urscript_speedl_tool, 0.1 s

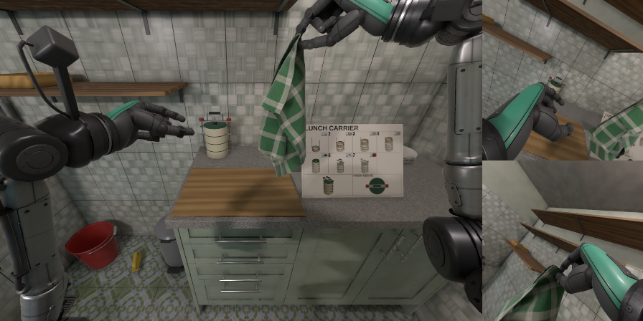R 118 -33 418, -68 53 50, -43 -84 32, 0, tips 16 41 123, 16 55 124, 7 45 63, -10 43 56, -22 42 51. L -120 115 349, 77 36 52, 49 17 -85, 26, tips 15 -19 124, 15 -76 125, 6 -43 74, -10 -40 66, -22 -39 60. Base. Head 0 27. Camera 1405, 0 50 87, 100 0 0

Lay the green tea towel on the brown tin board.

speedl(in_tool([0.019, 0.051, 0.064, -0.02, 0.27, -0.21]), a=5) # right
rq_move(255) # right
set_thumb([0.000, 0.000, 0.000]) # right
set_index([0.000, 0.000, 0.000]) # right
set_middle([0.000, 0.000, 0.000]) # right
set_ring([0.000, 0.000, 0.000]) # right
set_little([0.000, 0.000, 0.000]) # right
speedl(in_tool([0.109, 0.007, -0.029, -0.11, 0.19, -0.42]), a=5) # left
rq_move(181) # left
set_thumb([-0.001, 0.009, 0.000]) # left
set_index([0.000, -0.009, 0.003]) # left
set_middle([0.000, 0.000, 0.000]) # left
set_ring([0.000, 0.000, 0.000]) # left
set_little([0.000, 0.000, 0.000]) # left
set_base([0.000, 0.000, 0.00])
set_head([0.00, 0.00])
